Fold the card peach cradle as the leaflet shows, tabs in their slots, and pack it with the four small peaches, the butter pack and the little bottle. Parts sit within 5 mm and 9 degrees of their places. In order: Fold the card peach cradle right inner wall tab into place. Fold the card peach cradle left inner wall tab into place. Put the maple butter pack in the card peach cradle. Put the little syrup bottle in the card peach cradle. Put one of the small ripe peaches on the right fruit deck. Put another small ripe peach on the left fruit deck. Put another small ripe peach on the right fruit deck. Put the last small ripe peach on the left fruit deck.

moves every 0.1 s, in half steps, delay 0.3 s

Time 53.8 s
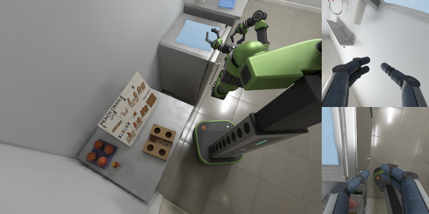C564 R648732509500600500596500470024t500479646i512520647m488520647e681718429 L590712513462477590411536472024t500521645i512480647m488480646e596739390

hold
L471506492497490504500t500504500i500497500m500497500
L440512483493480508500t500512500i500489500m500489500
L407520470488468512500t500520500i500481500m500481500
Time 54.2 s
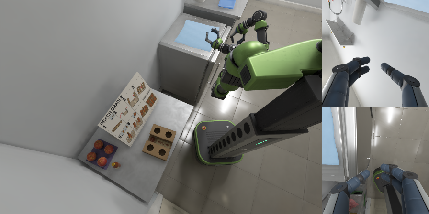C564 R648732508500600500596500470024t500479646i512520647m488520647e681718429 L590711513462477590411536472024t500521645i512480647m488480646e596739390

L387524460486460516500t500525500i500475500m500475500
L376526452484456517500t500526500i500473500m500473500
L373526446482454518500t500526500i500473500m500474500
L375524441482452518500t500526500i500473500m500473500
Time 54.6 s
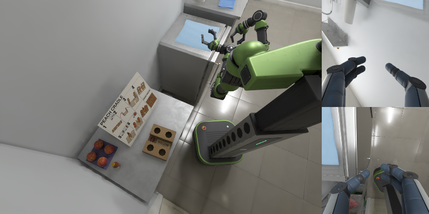C564 R648732509500600500596500470024t500479646i512520647m488520647e681718429 L583713511455479587413531463044t500531645i512470647m488470646e595739389

L377522436481450516500t500517500
L380520432478450515500t500509499i500491499
L381520429478448513500
L383520426474448511500
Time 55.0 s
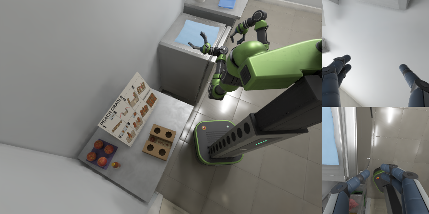C564 R648732509500600500596500470024t500479646i512520647m488520647e681718429 L559718502435482574424517437120t500569646i512432648m488432647e591740388

L384520423473448509500t500501500
L383518421469448504500
L383518421466446499500
L382518424462446492500
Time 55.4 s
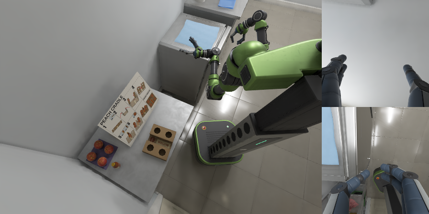C564 R648732509500600500596500470024t500479646i512520647m488520647e681718429 L540722490418485555444502417126t500574645i512428647m488427647e588740388

L383520426459446485500
L381522429455448473500
L380524432454452465500
L377524436456456455500
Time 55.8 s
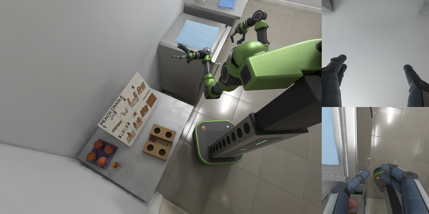C564 R648732509500600500596500470024t500479646i512520647m488520647e681718429 L520725477405494531470484406126t500574645i512427647m488427647e584739390

L375526437458460447500
L373524437462464441500
L373524437466468439500
L374520435471474436500
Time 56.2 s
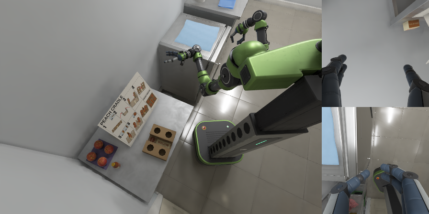C564 R648732509500600500596500470024t500479646i512520647m488520647e681718429 L500730466402518503490464407126t500574645i512427647m488427647e578737395

L374518430477480435500
L376514425484484436500
L379512421490488438500
L381508416493492441500
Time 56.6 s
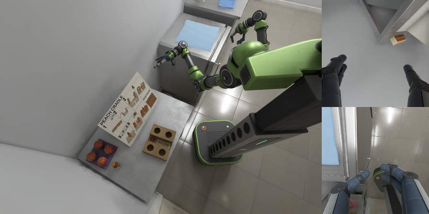C564 R648732509500600500596500470024t500479646i512520647m488520647e681718429 L480735455415549481491450414126t500574645i512427647m488427647e567732403

L383504412499494443500
L387498406502496445500
L391494400506498448500
L394490394507502452500
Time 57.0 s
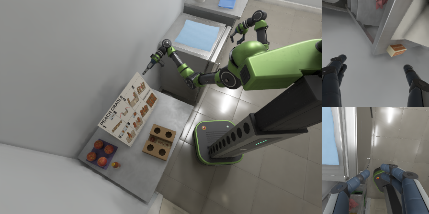C564 R647732509500600500596500470024t500479646i512520647m488520647e681718429 L463738444435571472481449416126t500574645i512427647m488427647e552725406

L400488391512504456500
L407486388514506460500
L415490390515506466500
L434502410513504476500
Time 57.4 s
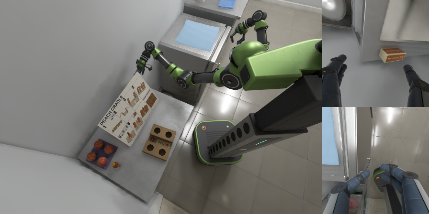C564 R647732509500600500596500470024t500479646i512520647m488520647e681718429 L443739427463589473466460415126t500574645i512427647m488427647e536718403

L455516435508502485500
L477516462
L490510480
hold
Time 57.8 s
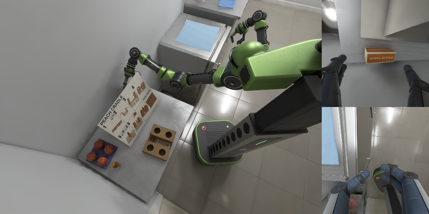C564 R647732508500600500596500470024t500479646i512520647m488520647e681718429 L430739411480596481458474413126t500574645i512427647m488427647e523711396

hold
hold
hold
hold
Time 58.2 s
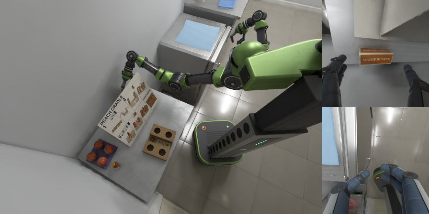C564 R648732509500600500596500470024t500479646i512520647m488520647e681718429 L428741407481597482457476413126t500574645i512427647m488427647e521710394

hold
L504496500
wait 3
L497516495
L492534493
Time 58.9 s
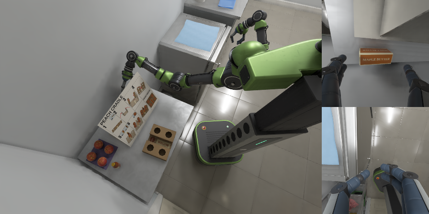C564 R647732509500600500596500470024t500479646i512520647m488520647e681718429 L428741407481597482457475413126t500574645i512427647m488427647e521710394

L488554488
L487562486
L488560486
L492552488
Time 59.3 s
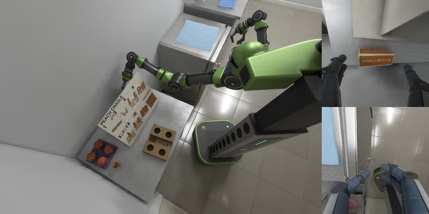C564 R648732509500600500596500470024t500479646i512520647m488520647e681718429 L427744407481597482457475413126t500574645i512427647m488427647e521710393

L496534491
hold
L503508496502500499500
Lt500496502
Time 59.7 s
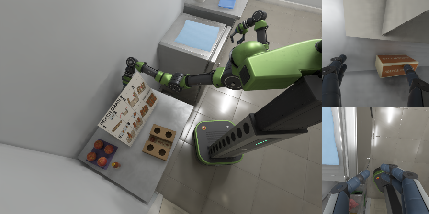C564 R647732509500600500596500470024t500479646i512520647m488520647e681718429 L425753405482597482457475413126t500574645i512427647m488427647e520710392

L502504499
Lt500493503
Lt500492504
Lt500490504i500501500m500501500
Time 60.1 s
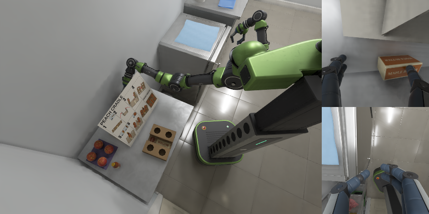C564 R648732508500600500596500470024t500479646i512520647m488520647e681718429 L425754405481596481458475413126t500579643i512427647m488427647e520710392

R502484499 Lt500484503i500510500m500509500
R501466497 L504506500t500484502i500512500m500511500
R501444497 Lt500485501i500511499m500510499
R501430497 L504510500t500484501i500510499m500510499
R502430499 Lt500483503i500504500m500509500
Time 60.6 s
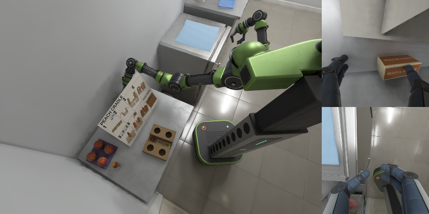C564 R648731508500600500596500470024t500479646i512520647m488520647e681718429 L424754405481596481458474413125t500575644i512434647m488433647e520710392

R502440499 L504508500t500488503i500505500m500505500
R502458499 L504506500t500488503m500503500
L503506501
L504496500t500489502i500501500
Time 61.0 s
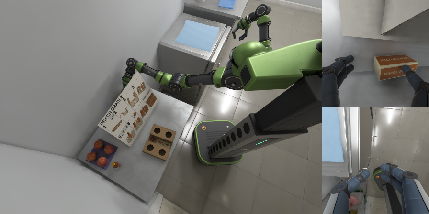C564 R648721508500600500596500470024t500479646i512520647m488520647e680714433 L424754405480596481458474413106t500568643i512444646m488445647e520710392

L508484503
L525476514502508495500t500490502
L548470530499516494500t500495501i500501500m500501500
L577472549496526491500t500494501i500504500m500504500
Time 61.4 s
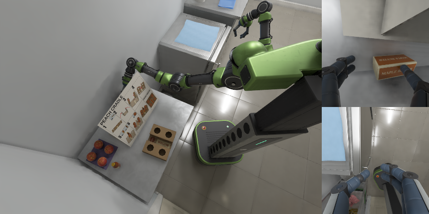C564 R648717509500600500596500470024t500479646i512520647m488520647e680712435 L424754405480596481458474413101t500564644i512447646m488446647e520710392

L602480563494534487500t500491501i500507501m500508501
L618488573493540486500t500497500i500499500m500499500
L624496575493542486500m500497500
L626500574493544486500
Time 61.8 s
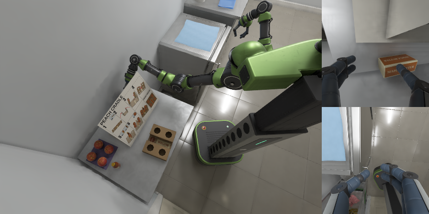C564 R648717509500600500596500470024t500479646i512520647m488520647e680712435 L432750411482597482449475418090t500556645i512449646m488449647e524714393

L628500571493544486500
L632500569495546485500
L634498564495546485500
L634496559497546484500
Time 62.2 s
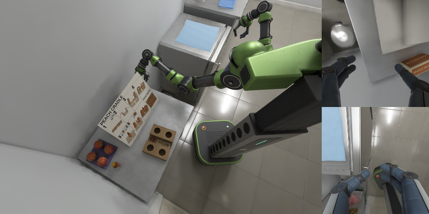C564 R648717509500600500596500470024t500479646i512520647m488520647e680712435 L449749422485597481431476431088t500553645i512448647m488448647e537723395

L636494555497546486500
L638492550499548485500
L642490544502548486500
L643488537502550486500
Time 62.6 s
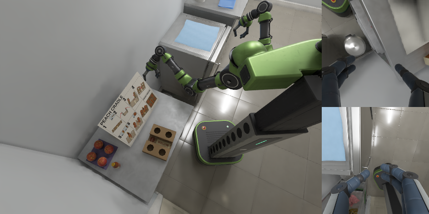C564 R648717509500600500596500470024t500479646i512520647m488520647e680712435 L473749434488598482413481455089t500554645i512447646m488447647e549730395

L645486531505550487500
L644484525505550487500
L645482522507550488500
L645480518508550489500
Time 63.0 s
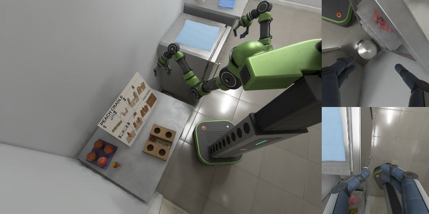C564 R648717509500600500596500470024t500479646i512520647m488520647e680712435 L496748442491598485403488480089t500554645i512447646m488447647e561735392

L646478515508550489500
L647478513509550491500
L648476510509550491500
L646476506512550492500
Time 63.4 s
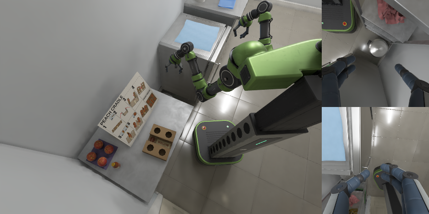C564 R648717509500600500596500470024t500479646i512520647m488520647e680712435 L519745446493599491401494508089t500554645i512447646m488447647e571739387

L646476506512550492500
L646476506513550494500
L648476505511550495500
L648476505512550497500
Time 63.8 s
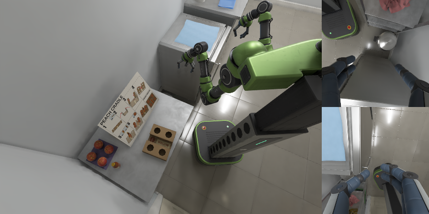C564 R648717509500600500596500470024t500479646i512520647m488520647e680712435 L542741448495600498407496535089t500554645i512447646m488447647e579742380

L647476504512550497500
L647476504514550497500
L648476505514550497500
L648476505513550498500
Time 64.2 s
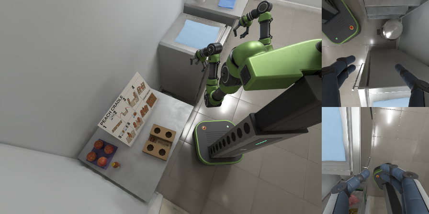C564 R648717509500600500596500470024t500479646i512520647m488520647e680712435 L566738450497600505420495560089t500554645i512447646m488447647e584743375

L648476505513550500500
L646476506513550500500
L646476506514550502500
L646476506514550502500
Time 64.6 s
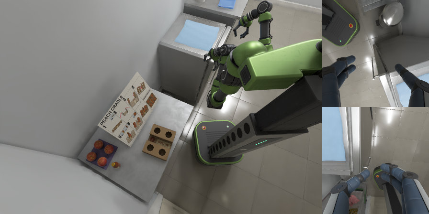C564 R648717509500600500596500470024t500479646i512520647m488520647e680712435 L589734451499599512440490579089t500554645i512447646m488447647e587743372

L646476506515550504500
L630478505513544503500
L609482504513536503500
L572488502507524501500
